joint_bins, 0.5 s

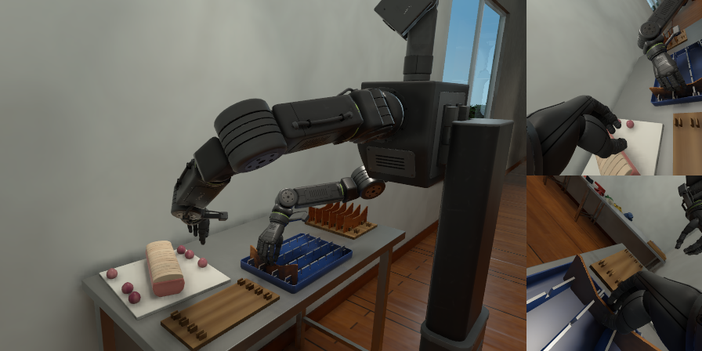R joints 34 3 -65 70 65 -59 -56, 390 134 59, -4 5 -100, -20 98 5, 16, tips 12 25 105, 18 54 105, 3 54 106, -11 54 102, -23 56 92. L joints 62 88 -97 101 153 -23 -89, 433 372 194, 18 -18 -97, -69 68 -26, 16, tips 13 -25 105, 18 -54 105, 4 -54 105, -11 -54 102, -24 -55 92. Torso joints 921. Base. Camera -287 907 572, 67 -71 -23, -73 -69 2

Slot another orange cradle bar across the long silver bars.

107 195 152 223 103 125 199 50 128 128 128 128 128 128 128 128 128 128 128 128 128 128 128 128 128 128 128 129 128 127 50 128 128 128 128 128 128 128 128 128 128 128 128 128 128 128 128 128 128 128
